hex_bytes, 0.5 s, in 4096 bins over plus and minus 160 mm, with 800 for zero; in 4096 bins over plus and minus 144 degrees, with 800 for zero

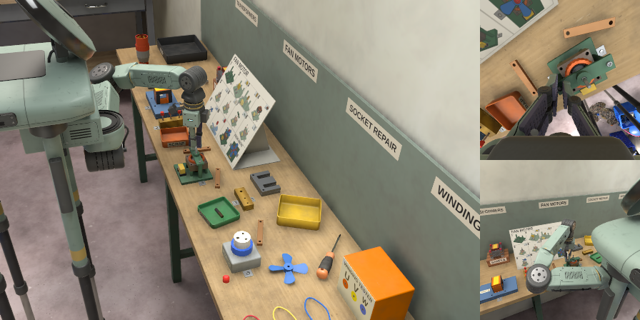R -125 946 1418, 0 100 0, -20 0 -98, 7. Base. Camera 1037, 2 58 82, 100 -3 0

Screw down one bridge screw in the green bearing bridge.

7FF7FF7B08008007F6D0F800800800
